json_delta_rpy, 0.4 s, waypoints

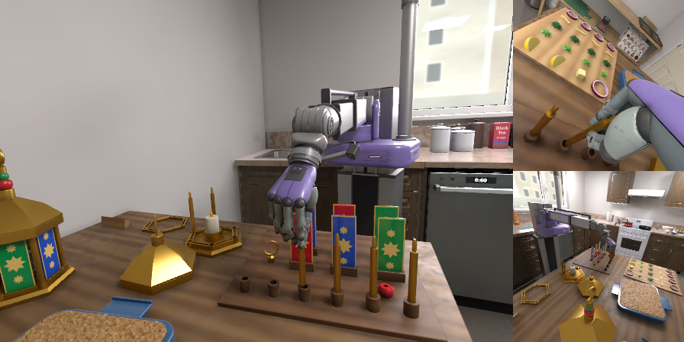R 818 171 982, 0 0 -100, 99 13 0, 2, tips 15 40 121, 21 61 123, 4 52 122, -13 53 119, -28 55 107. Base. Camera 1231 412 1200, -76 -62 -19, -62 78 -6

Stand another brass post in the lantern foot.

{"arm": {"position": {"x": -3.9, "y": -66.9, "z": 50.4}, "rotation": {"roll": -0.1, "pitch": 0.1, "yaw": -0.5}, "grip": 0.00, "thumb": {"thumb_x": 1.9, "thumb_y": 9.6, "thumb_z": -3.9}, "index": {"index_x": -0.2, "index_y": -7.9, "index_z": -2.0}, "middle": {"middle_x": -0.2, "middle_y": -1.2, "middle_z": -0.2}, "ring": {"ring_x": 0.0, "ring_y": -1.0, "ring_z": 0.0}, "little": {"little_x": 0.6, "little_y": -0.4, "little_z": 0.0}}, "base": {"forward": 0.0, "left": 0.1, "turn_left": 0.0}}
